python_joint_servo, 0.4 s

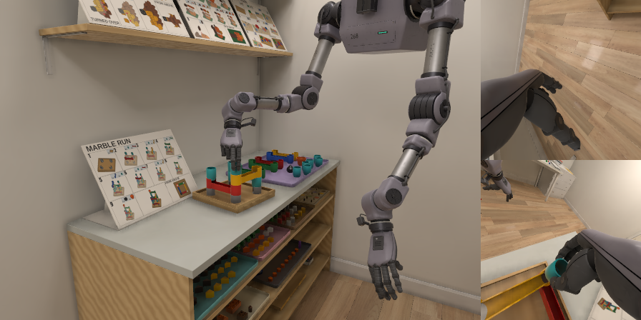R joints 17 1 78 34 -76 -61, 521 -184 904, -1 2 -100, 53 85 1, 33, tips 15 22 124, 22 69 126, 5 70 125, -12 43 56, -28 40 50. L joints 9 9 39 147 37 -152, 323 352 662, -40 37 -84, -91 -28 31, 96, tips 15 12 123, 26 -105 124, 5 -106 125, -16 -106 122, -40 -102 103. Torso joints 636. Base. Camera 1120 863 1224, -49 -84 -24, -86 51 0
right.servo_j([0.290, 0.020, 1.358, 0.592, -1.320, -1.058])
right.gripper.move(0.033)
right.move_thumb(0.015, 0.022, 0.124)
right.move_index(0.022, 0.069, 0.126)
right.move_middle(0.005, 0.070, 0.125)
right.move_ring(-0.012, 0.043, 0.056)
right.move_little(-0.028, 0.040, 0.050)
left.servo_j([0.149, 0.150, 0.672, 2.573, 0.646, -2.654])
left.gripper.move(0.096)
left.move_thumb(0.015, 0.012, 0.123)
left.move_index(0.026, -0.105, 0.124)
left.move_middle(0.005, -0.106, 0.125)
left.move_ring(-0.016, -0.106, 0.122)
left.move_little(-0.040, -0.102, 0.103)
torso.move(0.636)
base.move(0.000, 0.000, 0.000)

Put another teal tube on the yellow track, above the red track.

right.servo_j([0.291, 0.020, 1.355, 0.592, -1.317, -1.060])
right.gripper.move(0.046)
right.move_thumb(0.015, 0.014, 0.124)
right.move_index(0.024, 0.078, 0.126)
right.move_middle(0.005, 0.079, 0.125)
right.move_ring(-0.012, 0.042, 0.059)
right.move_little(-0.028, 0.040, 0.052)
left.servo_j([0.149, 0.150, 0.673, 2.573, 0.646, -2.654])
